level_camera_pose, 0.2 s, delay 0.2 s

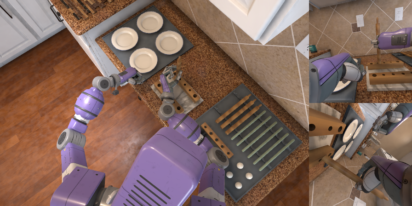R 68 921 487, 69 0 72, -72 0 69, 15, tips 15 32 124, 24 62 126, 6 62 125, -10 42 56. L -115 1006 473, 57 82 -5, -53 32 -78, 0, tips 35 -66 102, 21 -42 64, 5 -40 64, -10 -38 59. Base. Camera 1118, -5 94 33, 100 5 0
R517730372569500572428500569015t500500500i500500500m500500500r500500500 L471751368557582495447532422000t500500500i500500500m500500500r500500500 B500500500

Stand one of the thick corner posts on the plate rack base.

R515732384570500571429500570000t501511497i499493498m500494498r500501500 Lr500500501
